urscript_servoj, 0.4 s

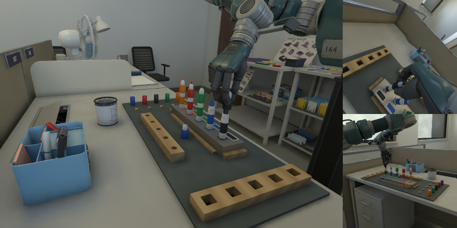R joints 111 33 -117 118 -117 56 -101, 502 -5 156, -6 0 -100, 95 30 -6, 16, tips 13 33 126, 22 64 125, 4 64 123, -10 40 66, -21 39 59. Torso joints 623. Base. Camera 840 393 304, -38 -85 -36, -92 40 3
servoj([1.9391, 0.5825, -2.0464, 2.0592, -2.0362, 0.9768, -1.7706])
rq_move(214)
set_thumb([0.013, 0.033, 0.126])
set_index([0.022, 0.064, 0.125])
set_middle([0.004, 0.064, 0.123])
set_ring([-0.010, 0.040, 0.066])
set_little([-0.021, 0.039, 0.059])
set_torso([0.623])
set_base([0.000, 0.000, 0.0000])

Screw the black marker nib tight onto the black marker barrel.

servoj([1.9073, 0.5768, -2.0587, 2.0531, -2.0768, 0.9705, -1.7501])
rq_move(254)
set_thumb([0.013, 0.049, 0.122])
set_index([0.022, 0.057, 0.123])
set_middle([0.004, 0.057, 0.120])
set_ring([-0.010, 0.040, 0.065])
